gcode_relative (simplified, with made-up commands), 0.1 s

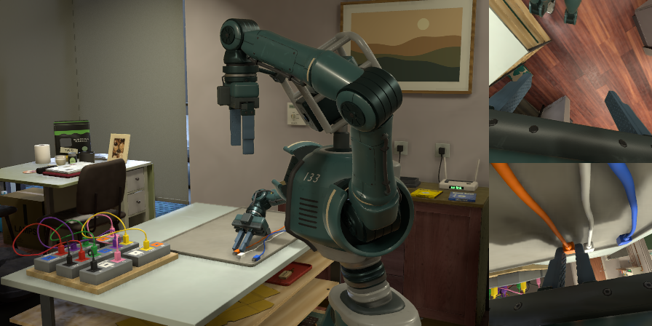R 175 -536 22, 53 58 -61, -74 68 0, 15. L 305 178 471, 0 0 -100, 0 100 0, 110. Base. Camera 533 1310 633, -20 -96 -17, -98 20 -1

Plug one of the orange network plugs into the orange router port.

T1 G91 G1 X0.0 Y0.0 Z0.0 A0.0 B0.0 C0.0 S0.2
